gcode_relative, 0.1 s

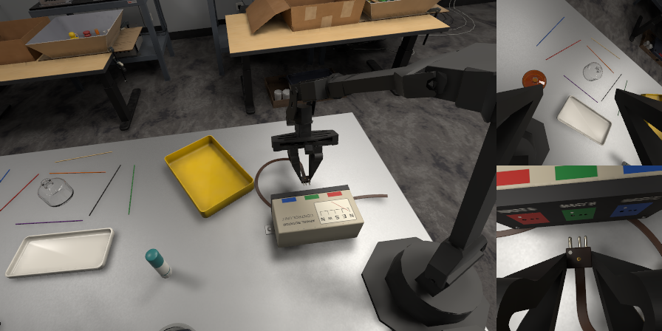R 332 -304 62, -40 1 -92, 2 100 0, 21. L 220 472 317, 61 -6 -79, 41 -83 38, 66. Camera -73 -157 568, 67 -2 -74, -10 -99 -7

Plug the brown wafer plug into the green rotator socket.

T1 G91 G1 X-1.0 Y0.6 Z-0.3 A0.3 B0.1 C0.0 S10.9
